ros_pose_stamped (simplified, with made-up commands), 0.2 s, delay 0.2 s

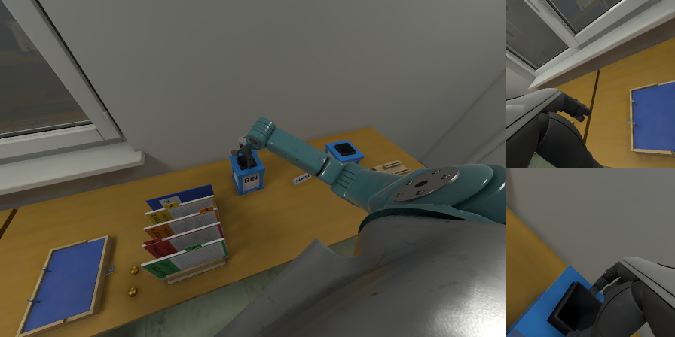R 543 -358 146, 0 0 -100, 95 -31 0, 40, tips 15 9 124, 15 84 125, 6 45 63. L 438 374 273, 0 0 -100, -95 -31 0, 96, tips 15 12 123, 21 -106 124, 4 -106 125. Base. Head -39 47. Camera 119 -50 654, 53 -43 -73, -63 -78 0
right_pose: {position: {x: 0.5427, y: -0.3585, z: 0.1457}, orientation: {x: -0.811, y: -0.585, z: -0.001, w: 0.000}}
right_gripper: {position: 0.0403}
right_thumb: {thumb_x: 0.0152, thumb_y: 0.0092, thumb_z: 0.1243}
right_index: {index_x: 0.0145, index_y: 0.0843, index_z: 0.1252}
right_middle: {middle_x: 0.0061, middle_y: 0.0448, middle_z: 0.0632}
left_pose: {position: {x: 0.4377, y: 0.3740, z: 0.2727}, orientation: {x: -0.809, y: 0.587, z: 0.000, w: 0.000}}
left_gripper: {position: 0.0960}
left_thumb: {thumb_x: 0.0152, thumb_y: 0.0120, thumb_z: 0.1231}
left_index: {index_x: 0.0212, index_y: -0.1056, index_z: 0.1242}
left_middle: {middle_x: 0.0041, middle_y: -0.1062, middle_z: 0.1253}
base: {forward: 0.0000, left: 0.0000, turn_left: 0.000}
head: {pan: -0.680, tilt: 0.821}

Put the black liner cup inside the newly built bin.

right_pose: {position: {x: 0.5426, y: -0.3586, z: 0.1457}, orientation: {x: -0.811, y: -0.585, z: -0.001, w: 0.000}}
right_gripper: {position: 0.0482}
right_thumb: {thumb_x: 0.0155, thumb_y: 0.0026, thumb_z: 0.1243}
right_index: {index_x: 0.0149, index_y: 0.0903, index_z: 0.1252}
right_middle: {middle_x: 0.0061, middle_y: 0.0443, middle_z: 0.0652}
left_pose: {position: {x: 0.4374, y: 0.3740, z: 0.2729}, orientation: {x: -0.809, y: 0.587, z: 0.000, w: 0.000}}
head: {pan: -0.678, tilt: 0.821}
